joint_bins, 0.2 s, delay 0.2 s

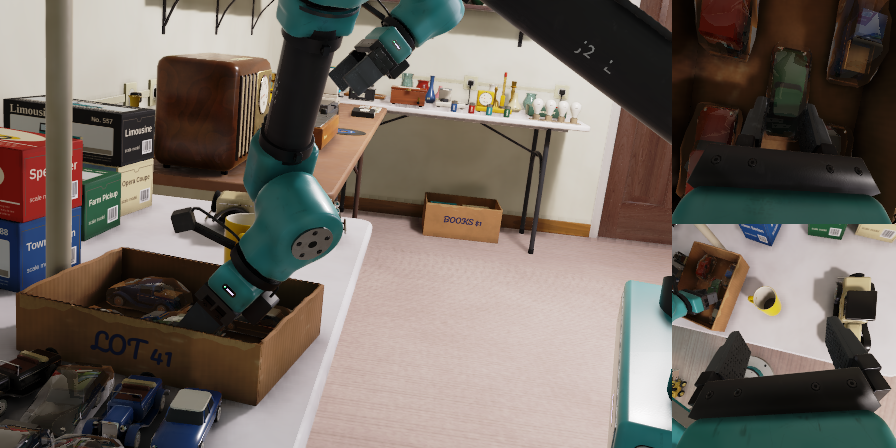R joints 3 19 106 28 22 115, 622 -286 1053, 57 42 -71, 56 -83 -4, 94. L joints -11 54 108 58 -31 128, 632 129 768, 60 6 -80, 11 -99 0, 41. Camera 193 904 1135, 33 -91 -25, -93 -36 9

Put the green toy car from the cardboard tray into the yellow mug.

128 128 128 128 128 128 255 126 118 127 150 131 90 91
